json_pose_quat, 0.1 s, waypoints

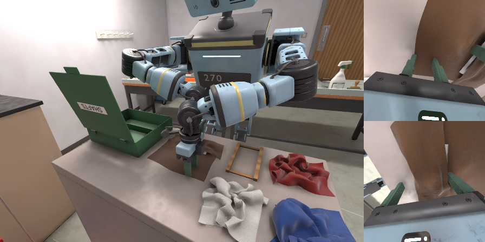R 378 -27 16, 0 0 -100, 100 0 0, 110. L 544 26 15, 0 0 -100, -100 1 0, 41. Base. Camera 946 226 420, -78 -44 -44, -47 88 -5
{"right": {"position": [0.378, -0.027, 0.016], "rotation": [0.000, 0.708, 0.706, 0.003], "gripper": 0.110}, "left": {"position": [0.544, 0.026, 0.015], "rotation": [0.001, -0.705, 0.710, 0.000], "gripper": 0.041}, "base": [0.000, 0.000, 0.000]}

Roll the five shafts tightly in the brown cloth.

{"right": {"rotation": [0.000, 0.708, 0.706, 0.002]}, "left": {"position": [0.544, 0.026, 0.011], "rotation": [0.001, -0.702, 0.713, 0.000]}, "base": [0.000, 0.001, 0.000]}
